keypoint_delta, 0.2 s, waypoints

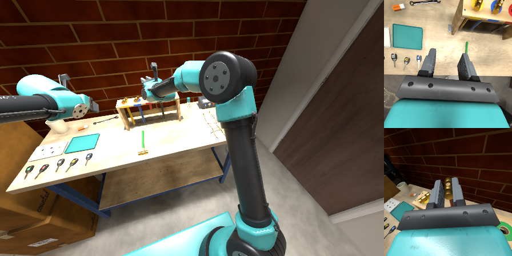R -261 304 704, -69 0 72, 72 0 69, 20. L -454 327 467, -12 75 65, 98 0 19, 48. Camera 626, 0 69 73, 100 0 0

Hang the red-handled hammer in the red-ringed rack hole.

R493542495524500524498500495 L500500500
